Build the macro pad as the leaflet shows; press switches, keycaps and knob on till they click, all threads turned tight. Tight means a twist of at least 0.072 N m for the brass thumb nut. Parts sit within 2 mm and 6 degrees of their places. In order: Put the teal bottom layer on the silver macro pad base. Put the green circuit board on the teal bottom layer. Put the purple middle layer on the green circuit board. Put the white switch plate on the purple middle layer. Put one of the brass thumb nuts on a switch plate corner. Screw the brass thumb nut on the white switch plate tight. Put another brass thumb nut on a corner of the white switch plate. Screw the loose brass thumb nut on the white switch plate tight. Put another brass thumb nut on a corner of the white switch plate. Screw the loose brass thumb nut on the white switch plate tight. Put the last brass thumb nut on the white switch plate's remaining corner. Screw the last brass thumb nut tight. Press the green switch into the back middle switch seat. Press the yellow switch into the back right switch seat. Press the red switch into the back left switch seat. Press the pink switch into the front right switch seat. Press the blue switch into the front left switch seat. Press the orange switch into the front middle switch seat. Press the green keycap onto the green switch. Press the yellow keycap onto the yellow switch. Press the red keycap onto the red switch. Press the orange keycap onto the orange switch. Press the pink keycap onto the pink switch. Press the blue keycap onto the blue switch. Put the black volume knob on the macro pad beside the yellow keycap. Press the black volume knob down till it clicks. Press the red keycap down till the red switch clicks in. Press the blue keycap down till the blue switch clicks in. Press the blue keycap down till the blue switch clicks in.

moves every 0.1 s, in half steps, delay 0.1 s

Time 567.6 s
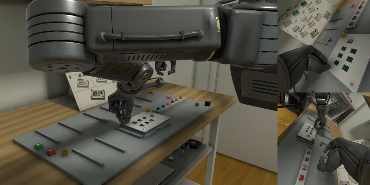C517 R527553480500600500415500448010t515523590i514556591m506536562r492534555l482533550e614491515 L491576431500600500544500410007t517471605i517450606m503454605r492465553l482467548e471507344

Lt495491497m502501499
Li501508498
Lt495490497i501508498m503502499
Lt496489497i501509498
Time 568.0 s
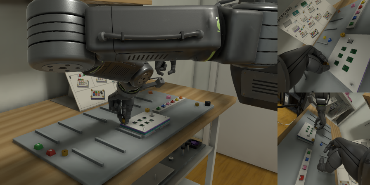C517 R527553480500600500415500448010t515523590i514556591m506536562r492534555l482533550e614491515 L491576431500600500544500410008t515472605i518451606m505452606r492465553l482467548e471507344

Li500509498m502503498
Lt497488497
Li498508498m501504498
Lt498501500i503500500m500497500
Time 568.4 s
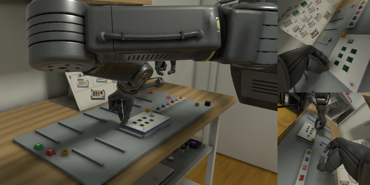C517 R527553480500600500415500448010t515523590i514556591m506536562r492534555l482533550e614491515 L491576431500600500544500410008t510472605i522454606m508450606r492465553l482467548e471507344

Lt499504500i504498500m499495500
Li504497500m498496500
Lt504503500i501495500m496499500
Lt508502500i497494500m493503500
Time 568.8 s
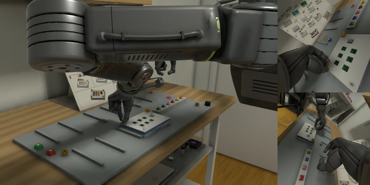C517 R526553480500600500415500448010t515523590i514556591m506536562r492534555l482533550e614491515 L491576431500600500544500410013t508475605i525453606m507446606r492465553l482467548e471507344

Lt510500500i494493500m493505500
Lt507498499i494496499m496505499
Lt503494499i496501499m499506499
Lt499490498i497507499m503507498
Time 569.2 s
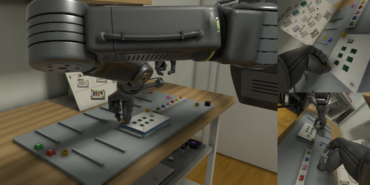C517 R526553480500600500415500447010t515523590i514556591m506536562r492534555l482533550e614491515 L491576431500600500544500410015t518476605i520447606m500450606r492465553l482467548e471507344

Lt497488497i498509498m504507498
Lt495491498i498509498m503504499
Lt495492498i499508498m502502499
Li500508498m501501499
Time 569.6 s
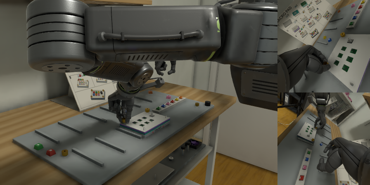C517 R526553480500600500415500448010t515523590i514556591m506536562r492534555l482533550e614491515 L491576431500600500544500410007t517471604i517450605m503454605r492465553l482467548e471507344

Lt495491497i501508498m502501499
Lt495490497i501508498
Li501509498m503502498
Lt496489497
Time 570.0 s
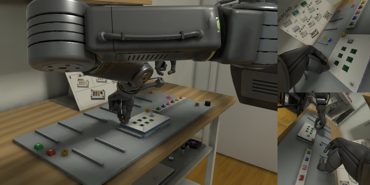C517 R527553480500600500415500447010t515523590i514556591m506536562r492534555l482533550e614491515 L491576431500600500544500410008t514472605i519451606m505452606r492465553l482467548e471507344

Li500509498m502503498
Lt498488497
Lt498500500i502501500m501498500
Lt498503500i504499500m499496500
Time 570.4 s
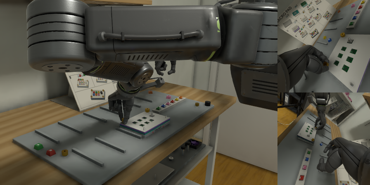C517 R527553480500600500415500448010t515523590i514556591m506536562r492534555l482533550e614491515 L491576431500600500544500410007t509472605i522455606m508450606r492465553l482467548e471507344

Lt499504500i504498500m499495500
Lt502503500i502497500m497498500
Lt506502500i498494500m494501500
Lt510500500i495493500m492505500
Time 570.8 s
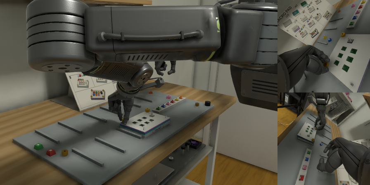C517 R526553480500600500415500447010t515523590i514556591m506536562r492534555l482533550e614491515 L491576431500600500544500410014t508475605i526453606m507445606r492465553l482467548e471507344

Lt509499500i494494500m494505500
Lt505496499i495499499m498506499
Lt500492498i496505499m502506499
Lt497488497i497509498m504507498
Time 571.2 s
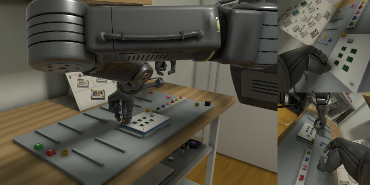C517 R526553480500600500415500447010t515523590i514556591m506536562r492534555l482533550e614491515 L491576431500600500544500410014t518475605i519447606m500451606r492465553l482467548e471507344

Lt495490498i498509498
Lt495492498m502502499
Li500508498m502502499
Lt495491497i501508498
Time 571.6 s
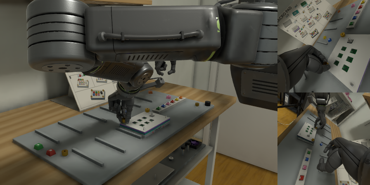C517 R527553480500600500415500448010t515523590i514556591m506536562r492534555l482533550e614491515 L491576431500600500544500410007t517471605i517450605m503454605r492465553l482467548e471507344

Li502508498m502502499
Lt496490497i501509498m502502499
Lt496489497i501509498m502502498
Lm502503498
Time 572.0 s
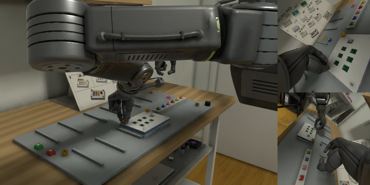C517 R526553480500600500415500447010t515523590i514556591m506536562r492534555l482533550e614491515 L491576431500600500544500410008t513472605i520452606m505452606r492465553l482467548e471507344

Lt498488497i499508498m502503498
Lt501489497i499506498m501505498
Lt500494498i500503499m500502498
Lt499501499i503500499m499497499
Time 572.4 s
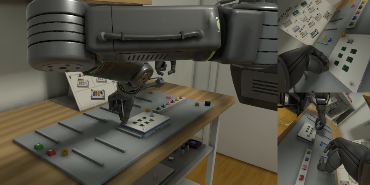C517 R527553480500600500415500448010t515523590i514556591m506536562r492534555l482533550e614491515 L491576431500600500544500410007t510472605i522455606m509450606r492465553l482467548e471507344

Lt498504500i504498500m498495500
Lt499504500
Lt501503500i501497500m497498500
Lt503502500i499496500m496501500
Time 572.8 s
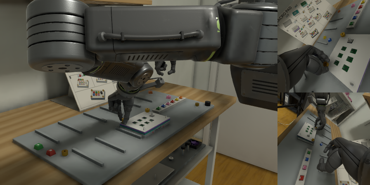C517 R526553480500600500415500447010t515523590i514556591m506536562r492534555l482533550e614491515 L491576431500600500544500410013t509475605i526453606m507446605r492465553l482467548e471507344

Lt504501500i498496500
Lt499500500i500499500m501500500
Lt501500500i497496500m502498500r500500501l500500501
Li497495500m501498500r500500502
